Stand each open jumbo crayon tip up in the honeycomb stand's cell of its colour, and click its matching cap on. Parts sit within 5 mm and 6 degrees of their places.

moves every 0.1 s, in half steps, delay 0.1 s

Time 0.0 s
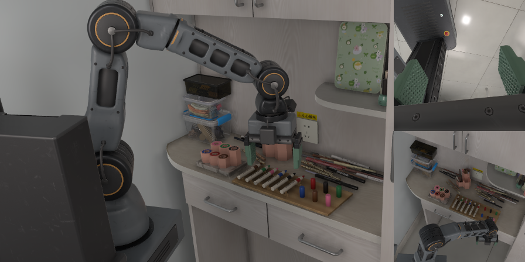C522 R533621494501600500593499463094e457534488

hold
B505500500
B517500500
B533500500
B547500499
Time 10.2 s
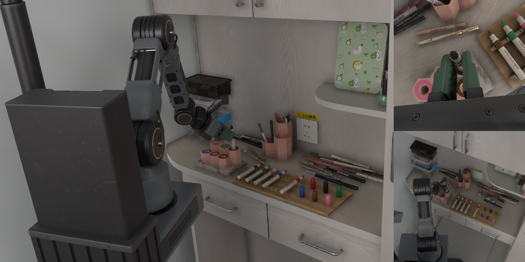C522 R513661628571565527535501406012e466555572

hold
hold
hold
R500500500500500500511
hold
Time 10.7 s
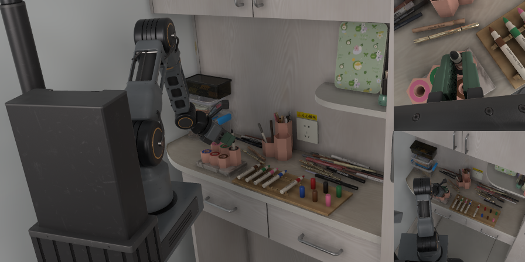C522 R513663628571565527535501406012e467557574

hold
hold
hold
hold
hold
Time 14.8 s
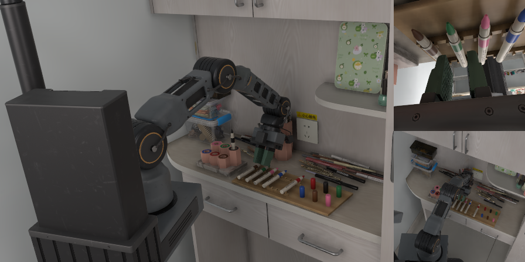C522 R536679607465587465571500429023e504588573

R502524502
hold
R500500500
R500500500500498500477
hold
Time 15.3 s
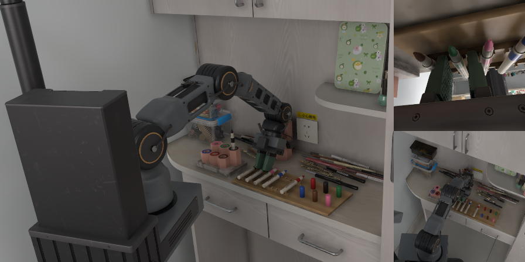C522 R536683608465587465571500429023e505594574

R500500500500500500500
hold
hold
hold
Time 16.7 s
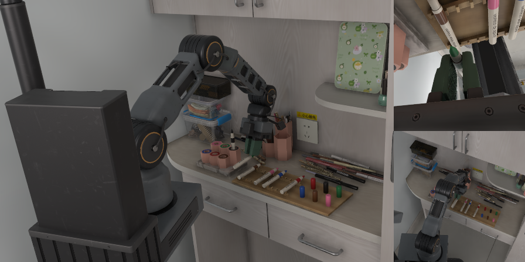C522 R527667608476594476562496422012e496569569

R460468526515520475500
R459468529515520473500
R459470529515520473500
R459472529515518475500
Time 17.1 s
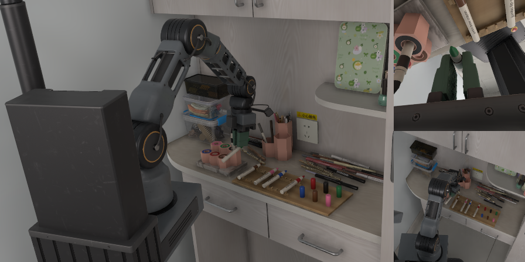C522 R519661613492599490549495413012e485557565

R459472529515518475500
R459472529517520474500
R453468532515520475500
R448466535514518477500
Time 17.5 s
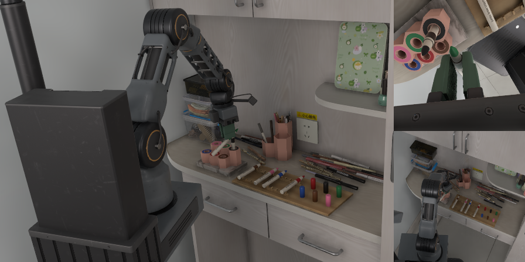C522 R510655619510599501536497407012e475549562

R449468532509512484500
R460474524504506491500
R478484514
R493494505502502500500
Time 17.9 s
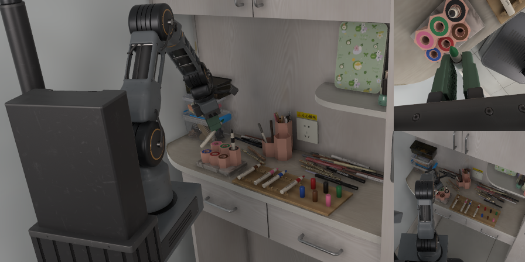C522 R500648625523597507527500404012e467546560

hold
R500500500500500500500
hold
R500502500
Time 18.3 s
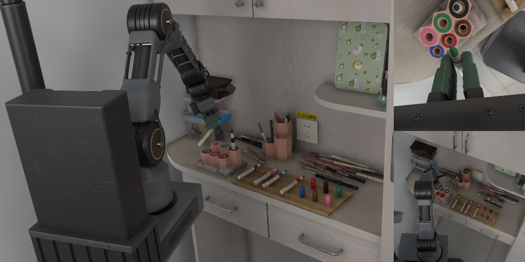C522 R499647626523597507527501404012e466546560

R502502500500500498500
R505500507502500491500
R511500516506500480500
R514502518508500470500
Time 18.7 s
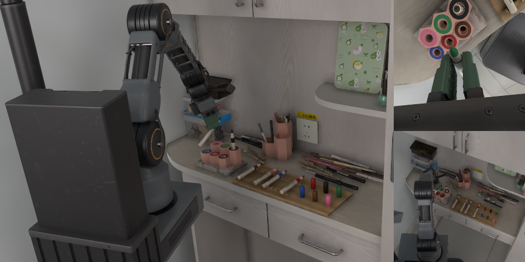C522 R499647627526596508527501404012e466546561

R513502516509500466500
R513498514509500464500
R513496514511500461500
R513496516511500461500
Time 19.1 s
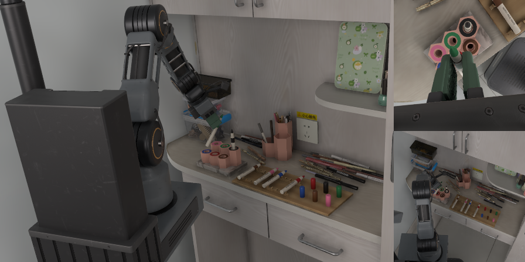C522 R502647630550586514527500404012e463547564

R511498516511500461500
R513498514511500461500
R511498514511500461500
R511500512511500463500
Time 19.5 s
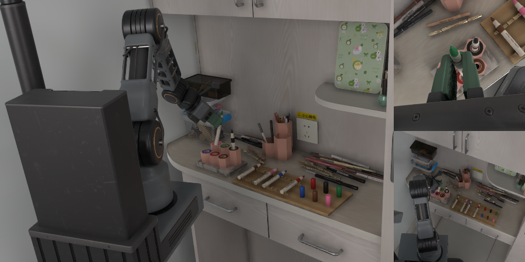C522 R505647633569570519526500404012e461550567

R508506511510500467500
R505516507506500478500
R503526504504500489500
R502542502
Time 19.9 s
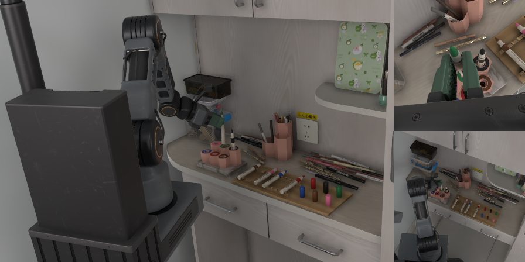C522 R506649635583551523526500404012e459557575

R500556500
R500560500
R500554498
R500532498
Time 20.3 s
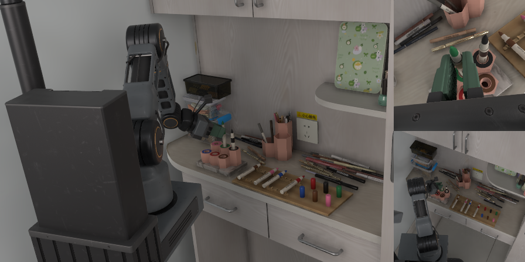C522 R506659635583550523526501404012e460562580

hold
R500500500
hold
R500500500500500500511
hold
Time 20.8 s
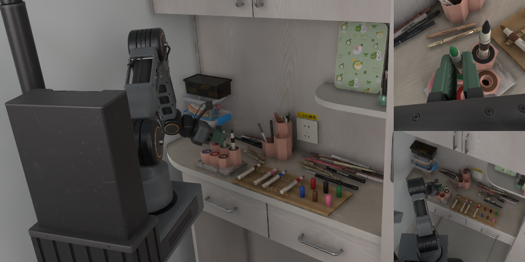C522 R506663635583550523526501404012e460565582

hold
hold
hold
hold
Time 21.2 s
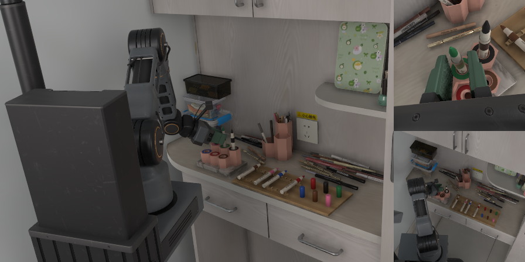C522 R506663635583550523526501404023e460565582

hold
hold
hold
hold
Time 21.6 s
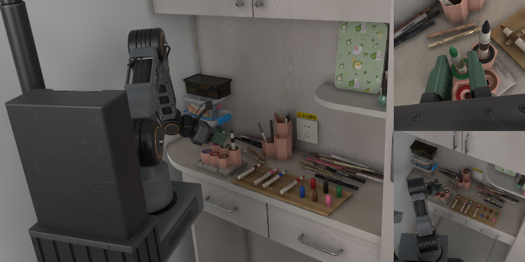C522 R506663635583550523526501404023e460565582

R480486494498500500500
R462474483496500503500
R463470467494502509500
R484478452491506518500
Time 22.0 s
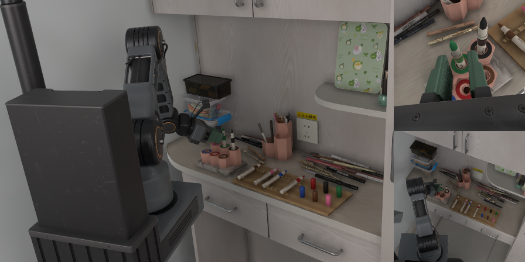C522 R502661634583551523526500404023e457562580

R510492449487508527500
R528502454484508534500
R533510461485506536500
R532510465485506536500
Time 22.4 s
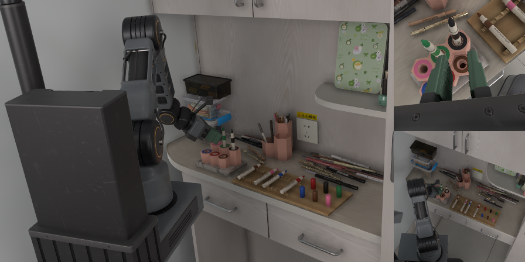C522 R503658624573566514523496403023e460554572

R530512468485504536500
R529510470485504538500
R529510470487500537500
R529508470489498539500
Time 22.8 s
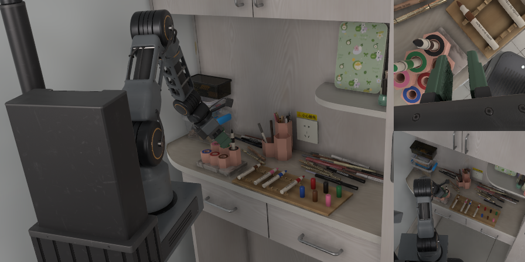C522 R509661617554584504521491403023e467551567

R529510470489496539500
R527508472489492537500
R525508471489488537500
R525508473489486537500
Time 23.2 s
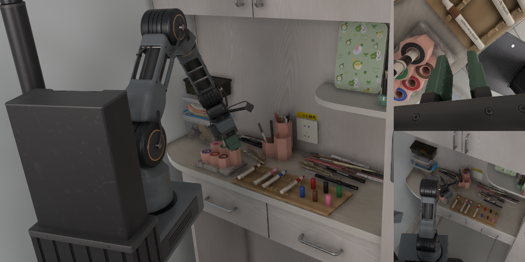C522 R515662611530596498527490404023e475551563

R525508473489486537500
R526508475489484535500
R526508475488482533500
R526508475488480533500
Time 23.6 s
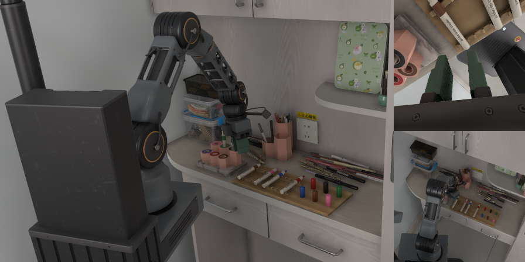C522 R521664605505600492539491408023e484554562

R524508477488478533500
R526510478488478531500
R529512480487478529500
R533514481487478529500
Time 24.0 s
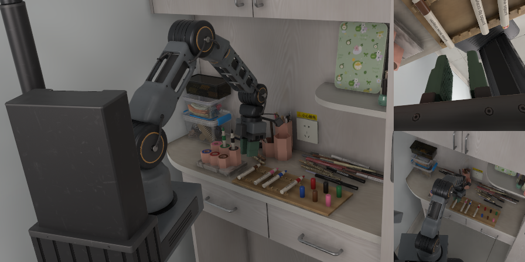C522 R526666600484597483554494416023e493560563

R540520486485476529500
R545528491485478527500
R545534503489484518500
R539534513494490509500
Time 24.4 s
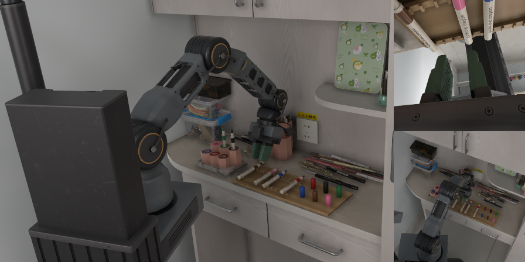C522 R534670598468589469568499426023e502574566

R522522510497494505500
hold
R500500500
hold
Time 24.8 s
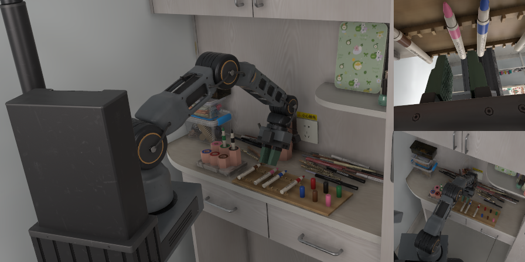C522 R540674599465587465571500430023e506584569

R500504502
R508518509
R515534515
R513542514
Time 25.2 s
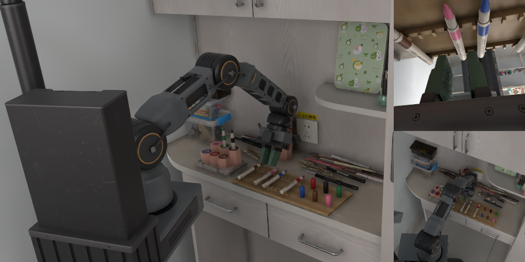C522 R541677600465587465571500430023e507589570

R505538507
R502524502
hold
hold
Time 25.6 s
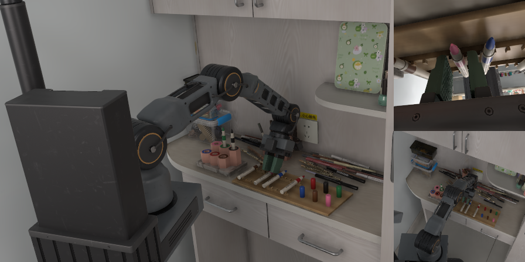C522 R542683602465587465571500430023e508594571

R500500500500500498477
hold
hold
hold
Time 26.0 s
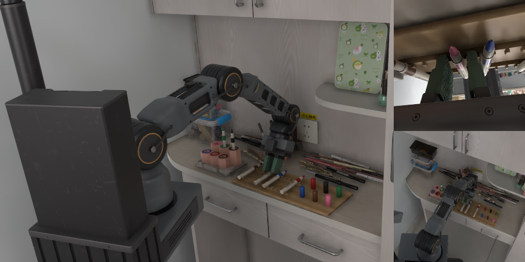C522 R542683602466587464571499430013e508594571

hold
hold
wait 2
R495476497
R488452492502502500500
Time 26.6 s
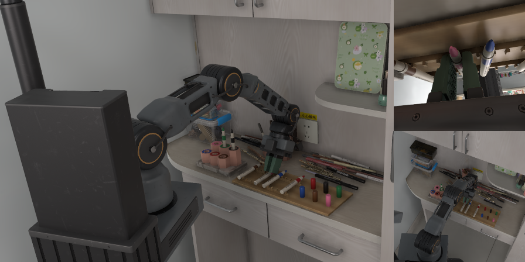C522 R542683602466587464571499430012e508594571

R473428487505506493500
R458420486509508486500
R446422496512512479500
R443434509516516476500
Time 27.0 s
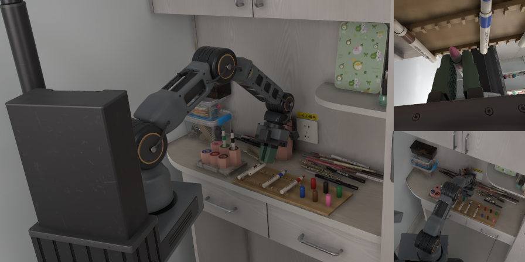C522 R537671600469590469569499428012e503576567

R440448526517518474500
R440458538517518474500
R440468547517518474500
R443474550519518472500
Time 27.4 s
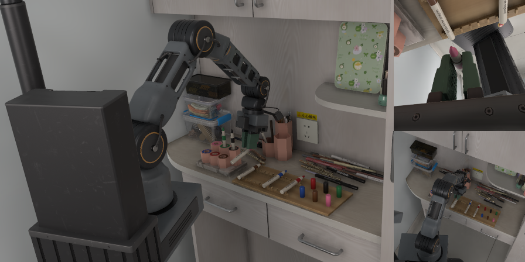C522 R525659604484597483559496419012e490558562

R443478552519518472500
R441480554517518474500
R442480556517516474500
R440480557517516472500
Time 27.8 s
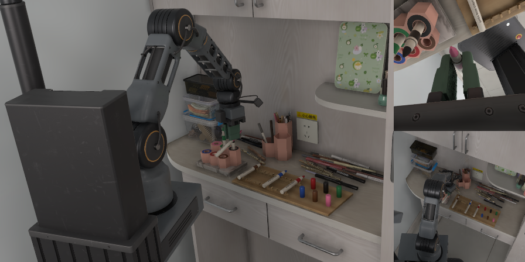C522 R512654615502600497547497412012e478550561

R434478560517516474500
R431476563514514479500
R439480553510510488500
R455484540505504495500
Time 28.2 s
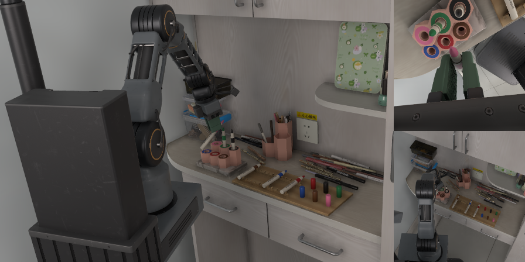C522 R499650627520598508537500407012e467547562

R478492521
R493498507
hold
R500500500
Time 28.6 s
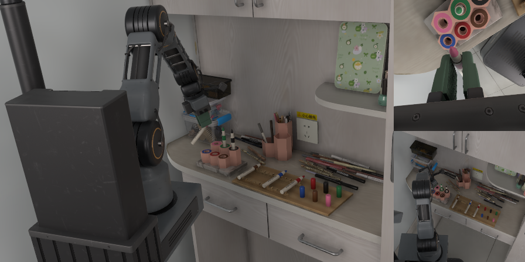C522 R492648633523597509535501406012e464547563

R500500502500500498500
R506500509502500491500
R511500516506500480500
R514500518511502471500
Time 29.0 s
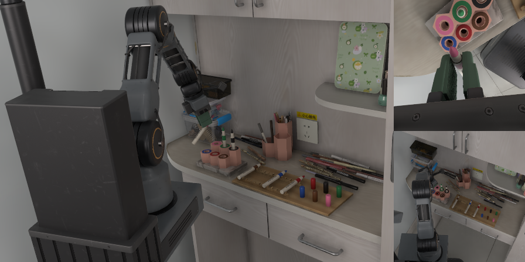C522 R493648634527596510535500406012e464548564

R511500516513500465500
R511500514513500463500
R511498516513500463500
R511498516513500463500
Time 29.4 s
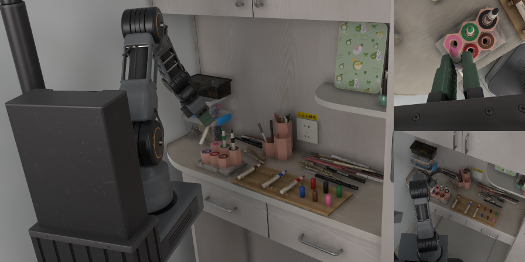C522 R496648637549585518535500406012e461549566

R509496516515500462500
R511496514515500462500
R511498514515500462500
R511500514513500465500
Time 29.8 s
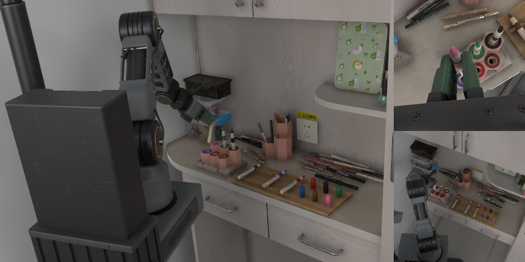C522 R498647641572564527534500406012e457552571

R507506513512500469500
R504516507508500478500
R503526504504498489500
R502542500
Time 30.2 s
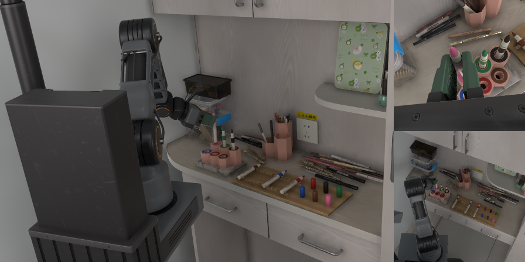C522 R499649642581550530535500406012e456557575

R502556500
R500560500
R500554500
R500532498
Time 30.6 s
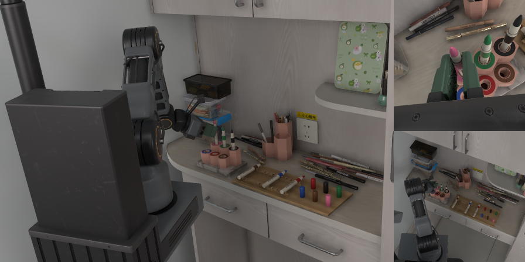C522 R499661642581550530535500406012e456564581

R500512498
hold
R500500500
R500500500500502500511
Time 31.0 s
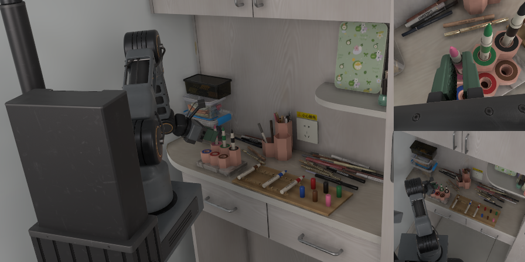C522 R499663642581550531535500406012e456566583

hold
R500500500500500500500
hold
hold
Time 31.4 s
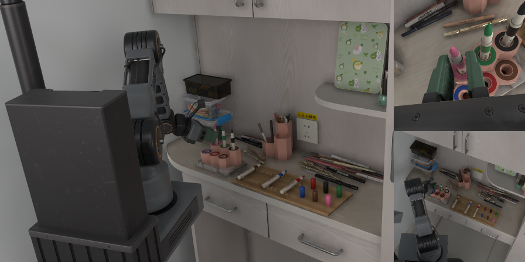C522 R499663642581550530535500406023e456566583

hold
hold
hold
hold
R482488491
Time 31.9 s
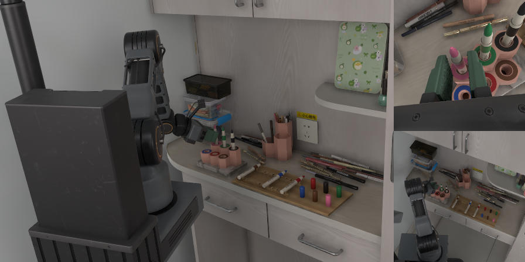C522 R499663642581550530535500406023e456566583

R468478482
R477478464497502507500
R502488449492504512500
R525498442486506521500
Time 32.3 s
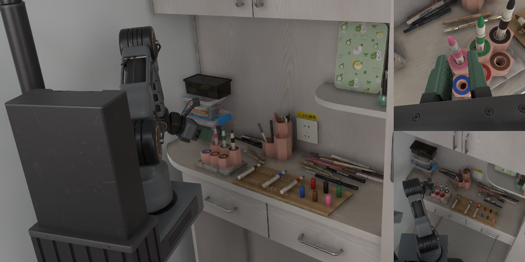C522 R495660638580552530534500406023e454562580

R534508446483508528500
R536512454482510532500
R533514459482510534500
R529512464484508534500
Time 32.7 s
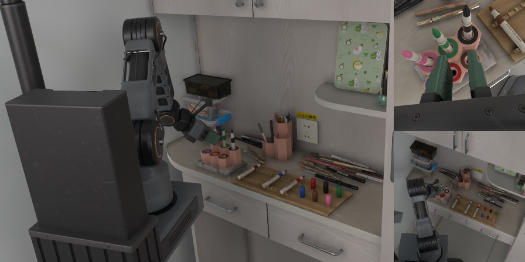C522 R501661627571568519530496405023e460555574

R526512466486506533500
R526510466486504533500
R526510466485504536500
R526510468487502535500
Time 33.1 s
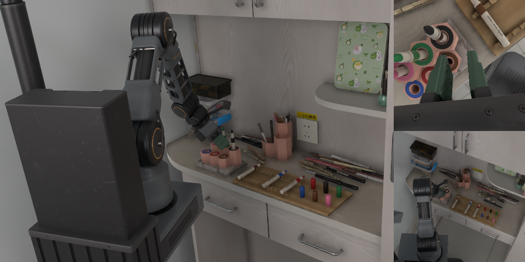C522 R507664620553585508527492404023e467553569

R524510469487500535500
R524508467487498535500
R524508467487496535500
R524510467489492537500
